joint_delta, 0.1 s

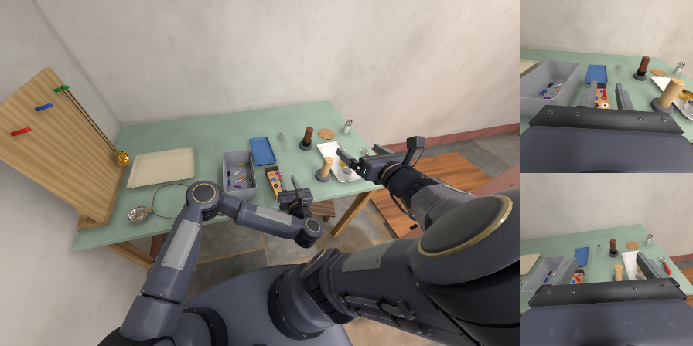R joints 68 -25 0 134 88 52 57, 330 -435 325, 95 -13 -30, -15 -99 -3, 110. L joints -28 100 59 92 13 -108 107, 417 -265 146, 98 -17 -14, -17 -98 0, 34. Torso joints 478. Camera 44 -27 707, 60 -21 -77, -32 -95 0

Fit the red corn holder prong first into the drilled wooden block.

done
